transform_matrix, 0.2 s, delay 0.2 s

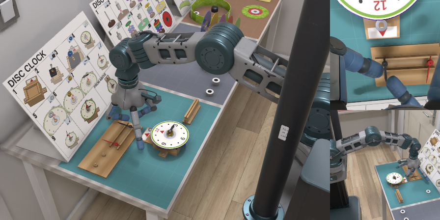R 116 658 41, 0 -1 -100, -75 66 -1, 13, tips 0 -16 127, 124 0 138, 0 16 127, -124 0 138. Base. Camera -579 80 920, 62 40 -68, 54 -84 -1
matrix: -0.659 -0.752 0.001 0.116 -0.752 0.659 -0.007 0.658 0.004 -0.006 -1.000 0.041; gripper: 0.013; thumb: 0.000 -0.016 0.127; index: 0.124 0.000 0.138; middle: 0.000 0.016 0.127; ring: -0.124 0.000 0.138
base: 0.000 0.000 0.000

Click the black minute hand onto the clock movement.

matrix: -0.604 -0.797 0.001 0.115 -0.797 0.604 0.005 0.667 -0.005 0.002 -1.000 0.030; thumb: 0.000 -0.015 0.127
base: 0.000 0.000 0.001
